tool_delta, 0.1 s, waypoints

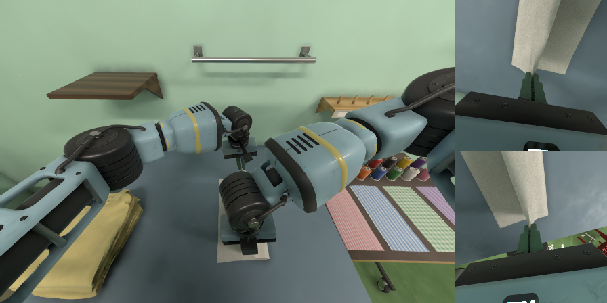R 57 438 121, 15 99 -5, 99 -15 1, 2. L 54 440 389, 14 99 3, -99 14 -1, 2. Base. Head 0 43. Camera 533, 0 68 73, 100 0 0

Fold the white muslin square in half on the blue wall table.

R500500501500500500498 L500500500498500501502 B500537500 E503502
